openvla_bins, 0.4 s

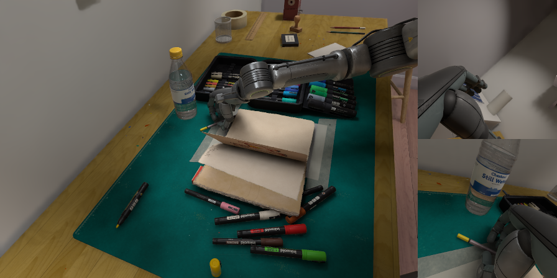R 28 -48 913, -11 76 64, -46 -61 65, 8, tips 20 37 128, 21 75 130, 8 52 88, -12 48 79, -26 47 71. L 135 486 -40, -82 -34 47, 58 -45 69, 114, tips 18 13 147, 25 -124 148, 5 -124 149, -15 -125 145, -33 -123 122. Camera 589, -9 -72 -68

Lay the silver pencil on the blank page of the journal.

128 128 127 128 128 128 8 128 132 128 128 124 128 128 128 128 128 128 128 128 128 128 128 128 128 128 128 128 255 128 128 128 128 128 128 128 128 128 128 128 128 128 128 128
